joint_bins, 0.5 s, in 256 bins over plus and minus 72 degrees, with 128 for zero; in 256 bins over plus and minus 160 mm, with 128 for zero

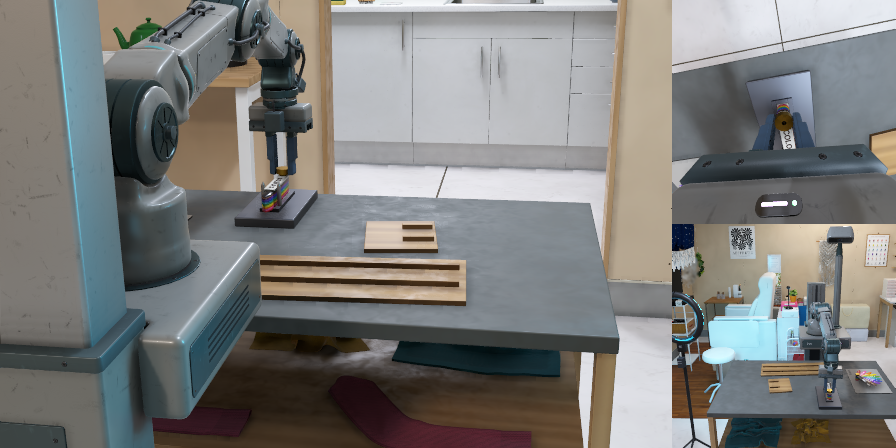R joints 4 72 9 37 -10 71 -172, 775 -14 74, -1 -1 -100, -10 -99 1, 24. Torso joints 566. Base. Camera -912 -427 508, 94 17 -30, 18 -98 -2

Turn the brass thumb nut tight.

125 128 120 128 136 127 184 36 128 128 128 128
